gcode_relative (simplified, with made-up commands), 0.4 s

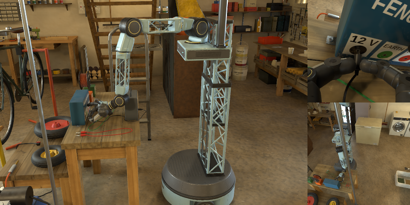R 819 199 49, 83 -25 -50, -8 -94 34, 5, tips 0 -17 160, 30 94 176, 0 12 161, -30 94 176. Base. Camera 487 2017 833, -6 -93 -36, -100 7 -2

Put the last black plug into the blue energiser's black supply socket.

G91 G1 X0.2 Y0.2 Z1.7 A-0.2 B0.5 C0.5 S0.0
M100 (thumb) 0.0 -4.1 3.5
M100 (index) 0.0 -4.1 2.1
M100 (middle) 0.0 5.6 4.9
M100 (ring) 0.0 -4.4 2.2
